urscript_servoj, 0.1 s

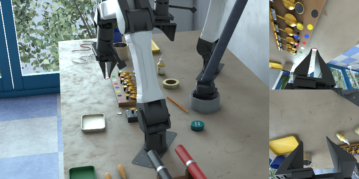R joints -8 -12 116 74 87 -42, 251 -348 115, 5 5 -100, -56 83 1, 75. L joints 44 24 88 49 90 -1, 362 15 66, 24 -22 -95, 71 71 1, 14. Camera -344 1312 705, 38 -82 -43, -91 -41 -3
servoj([-0.1440, -0.2047, 2.0225, 1.2852, 1.5171, -0.7356]) # right
rq_move(2) # right
servoj([0.7597, 0.4196, 1.5276, 0.8634, 1.5703, -0.0258]) # left
rq_move(207) # left

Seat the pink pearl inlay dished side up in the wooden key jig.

servoj([0.7861, 0.3033, 1.6615, 0.9125, 1.5691, -0.0266]) # left
rq_move(211) # left
